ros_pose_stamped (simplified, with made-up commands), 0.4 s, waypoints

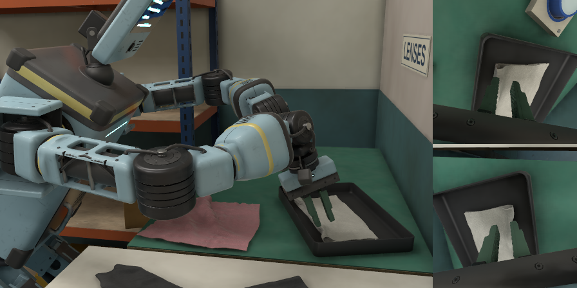R 673 -163 852, 35 3 -94, -92 -18 -35, 20. L 637 26 851, 35 0 -94, 92 18 35, 20. Base. Camera 541 -1067 1245, -10 96 -25, 100 10 -2
right_pose: {position: {x: 0.6728, y: -0.1631, z: 0.8516}, orientation: {x: -0.758, y: 0.628, z: -0.126, w: 0.126}}
right_gripper: {position: 0.0195}
left_pose: {position: {x: 0.6370, y: 0.0259, z: 0.8512}, orientation: {x: 0.629, y: 0.756, z: 0.117, w: 0.137}}
left_gripper: {position: 0.0202}
base: {forward: 0.0000, left: 0.0000, turn_left: 0.000}

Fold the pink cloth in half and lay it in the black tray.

right_pose: {position: {x: 0.6636, y: -0.1642, z: 0.9676}, orientation: {x: -0.757, y: 0.628, z: -0.130, w: 0.129}}
left_pose: {position: {x: 0.6270, y: 0.0259, z: 0.9687}, orientation: {x: 0.628, y: 0.756, z: 0.120, w: 0.140}}
base: {forward: -0.0002, left: -0.0002, turn_left: 0.000}
